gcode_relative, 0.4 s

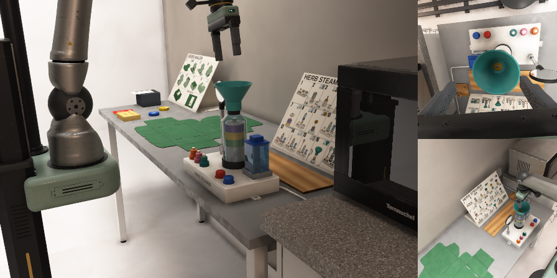R 463 -116 378, 0 -21 -98, 0 98 -21, 101. Base. Camera -117 -1217 491, 40 87 -28, 90 -43 -4

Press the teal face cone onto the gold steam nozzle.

G91 G1 X-17.9 Y3.9 Z47.4 A10.3 B-0.2 C0.0 S110.0
